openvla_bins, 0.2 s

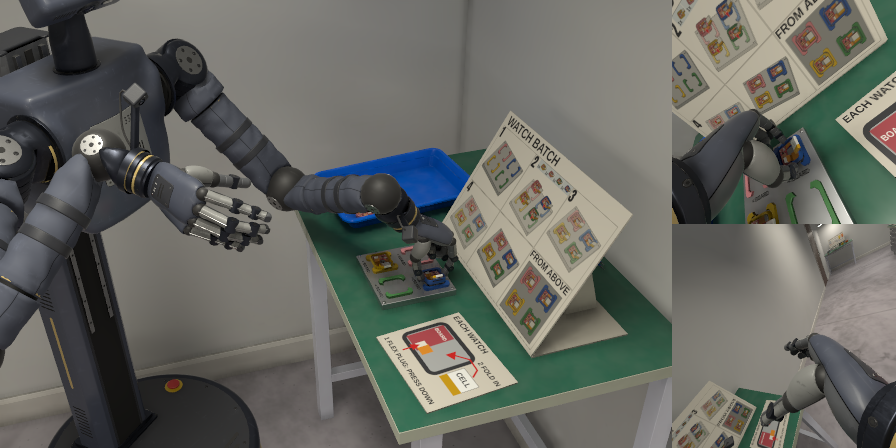R -115 -32 1049, 90 14 41, 31 47 -83, 96, tips 15 -12 123, 21 106 124, 4 106 125, -13 107 122, -28 104 102. L 191 95 1494, 3 82 57, -96 18 -21, 21, tips 15 -21 124, 15 -70 125, 6 -45 63, -10 -43 57, -22 -41 51. Base. Camera 933, -4 -84 -54

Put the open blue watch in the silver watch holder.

128 128 128 128 128 128 255 128 128 128 128 128 128 128 128 128 128 128 128 128 128 128 127 126 131 128 128 128 16 128 128 128 128 128 128 128 128 128 128 128 128 128 128 128 128 128 128
